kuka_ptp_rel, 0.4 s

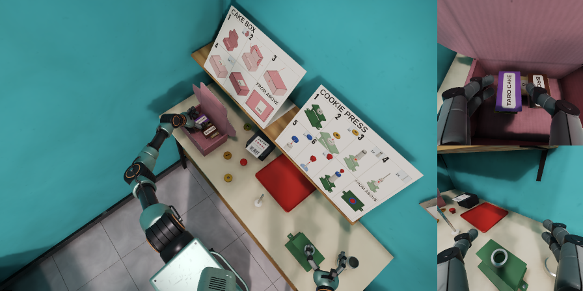R joints -19 28 134 43 -44 73, 485 -182 1032, 79 48 -38, 53 -85 4, 110, tips 0 -64 146, 12 63 147, -12 63 147. L joints 7 57 59 87 -43 45, 555 663 911, 71 -2 -71, -5 -100 -3, 52, tips 0 35 145, 12 -35 147, -12 -34 147. Torso joints 764. Base. Camera 91 46 2238, 30 30 -91, 74 -68 2

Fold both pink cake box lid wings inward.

R: PTP_REL {A1 12.34, A2 12.39, A3 -8.42, A4 12.61, A5 -8.48, A6 -7.93}
R: GRIP(83.1)
R: SET_thumb({thumb_x 0.0, thumb_y 9.5, thumb_z 0.1})
R: SET_index({index_x 0.0, index_y -16.9, index_z 0.0})
R: SET_middle({middle_x 0.0, middle_y -16.9, middle_z 0.0})
L: PTP_REL {A1 -16.58, A2 11.63, A3 23.05, A4 -3.12, A5 8.25, A6 16.48}
L: GRIP(30.5)
L: SET_thumb({thumb_x 0.0, thumb_y -7.9, thumb_z -0.9})
L: SET_index({index_x 0.0, index_y 6.9, index_z -0.5})
L: SET_middle({middle_x 0.0, middle_y 6.6, middle_z -0.9})
